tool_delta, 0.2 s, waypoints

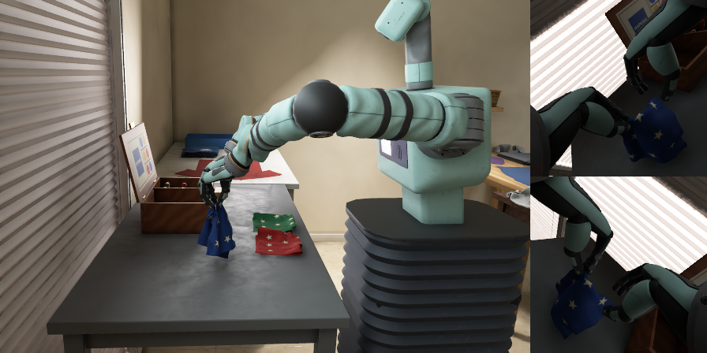R -121 316 1077, 2 98 -22, -96 -4 -27, 29, tips 13 18 104, 18 60 105, 4 60 105. L -115 316 1005, -2 97 22, 99 5 -11, 0, tips 14 -30 105, 19 -42 105, 4 -44 105. Base. Camera 478, 1 24 97, 100 -3 0

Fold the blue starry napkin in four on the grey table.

R500500500500500500501t500499501i500500500m500500499 Lt502478491i496515493m500505497 B500500500
